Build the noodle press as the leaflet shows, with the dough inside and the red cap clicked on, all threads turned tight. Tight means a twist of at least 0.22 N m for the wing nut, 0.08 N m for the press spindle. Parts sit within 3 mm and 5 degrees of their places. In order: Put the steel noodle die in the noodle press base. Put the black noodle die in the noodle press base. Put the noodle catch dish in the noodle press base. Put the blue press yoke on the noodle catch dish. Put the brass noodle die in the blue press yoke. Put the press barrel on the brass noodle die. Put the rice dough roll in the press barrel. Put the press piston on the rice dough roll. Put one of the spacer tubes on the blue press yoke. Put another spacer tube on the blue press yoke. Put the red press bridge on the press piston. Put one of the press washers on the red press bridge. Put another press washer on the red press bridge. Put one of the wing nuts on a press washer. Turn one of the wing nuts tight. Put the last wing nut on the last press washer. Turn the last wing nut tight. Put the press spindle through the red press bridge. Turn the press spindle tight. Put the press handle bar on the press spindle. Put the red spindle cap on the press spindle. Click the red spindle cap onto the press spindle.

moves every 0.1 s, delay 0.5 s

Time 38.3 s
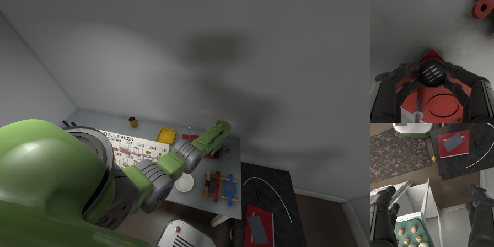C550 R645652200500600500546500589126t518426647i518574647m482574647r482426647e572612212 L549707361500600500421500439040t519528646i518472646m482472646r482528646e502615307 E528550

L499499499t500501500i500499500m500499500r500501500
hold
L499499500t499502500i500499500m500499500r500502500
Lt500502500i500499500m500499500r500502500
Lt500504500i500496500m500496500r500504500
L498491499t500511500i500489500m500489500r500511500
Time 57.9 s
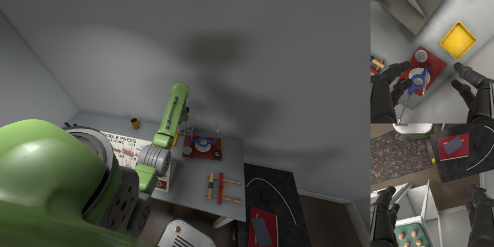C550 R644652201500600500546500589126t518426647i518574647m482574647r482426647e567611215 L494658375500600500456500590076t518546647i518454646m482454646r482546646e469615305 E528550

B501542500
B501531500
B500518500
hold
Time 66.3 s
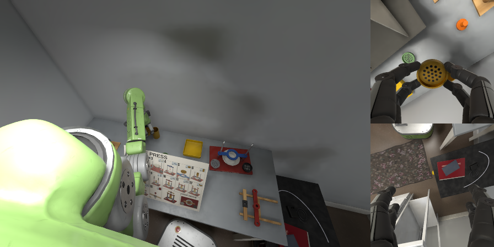C550 R646650200500600500546500589126t518426647i518574647m482574647r482426647e573610212 L451662371499600500438499578040t519528646i518472646m482472646r482528646e460618296 E528550

L560489491499502499500
L560489491499503499500
L560489490500503499500i501525492m501526491r501474492
L560489490500502499500i501525492m501526491r501474492
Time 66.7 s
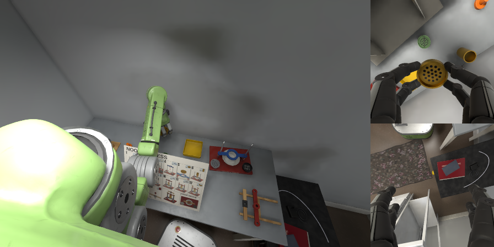C550 R646650200500600500546500589126t518426647i518574647m482574647r482426647e573610212 L477658368499600501440499580040t519528646i518472646m482472646r482528646e468615294 E528550

L559489489500502499500i501525492m501526491r501474492
L559488489500502499500i501525492m501526491r501474491
L559488488500502499500i501525492m501526491r501474491
L559488488500503499500i501525492m501526491r501474491
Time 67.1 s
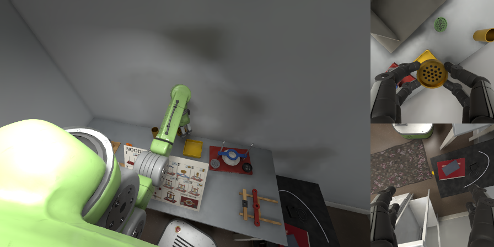C550 R646651200500600500546500589126t518426647i518574647m482574647r482426647e573610212 L503654364499600500443499582040t519528646i518472646m482472646r482528646e476610294 E528550

L559490488500503499500i502525492m502526491r502474491
L559494488500502499500i502525492m502526491r502474491
L558504488500502499500i502525492m502526491r502474491
L555515488500502499500i502525492m502526491r502474491
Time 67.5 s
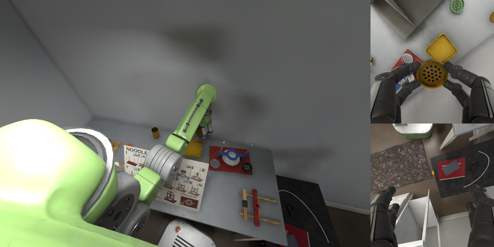C550 R646651200500600500546500589126t518426647i518574647m482574647r482426647e573610212 L528649360499600500445500584040t519528646i518472646m482472646r482528646e487605297 E528550

L547529490500502499500i502525492m502526491r502474491
L538542492i502525492m502526491r502474491
L526552494501501499500i502525492m502526491r502474491
L516556497i502525492m502526491r502474491
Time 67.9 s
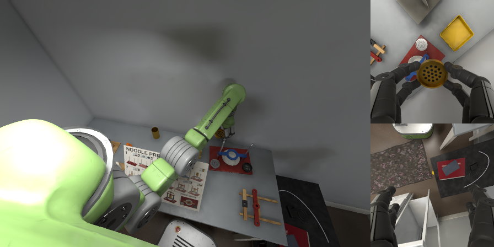C550 R646651200500600500546500589126t518426647i518574647m482574647r482426647e572610212 L553648355499600500448500586040t519528646i518472646m482472646r482528646e501599300 E528550

L506553499501501498500i502525492m502526491r502474491
L501546500i502525492m502526491r502474491
L498535500i502525492m502526491r502474491
L498523500i502525492m502526491r502474491
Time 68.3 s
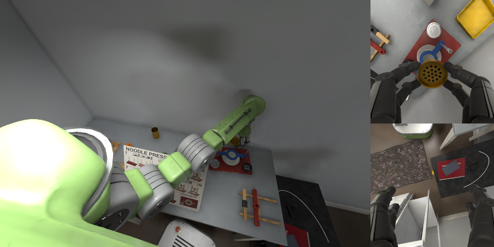C550 R645651200500600500546500589126t518426647i518574647m482574647r482426647e572610212 L570664351499600499450500587040t519528646i518472646m482472646r482528646e511602302 E528550

L497512500i502525492m502526491r502474491
Li502525492m502526491r502474491
Li502525492m502526491r502474491
Lt498482495i502525492m502526491r502474491
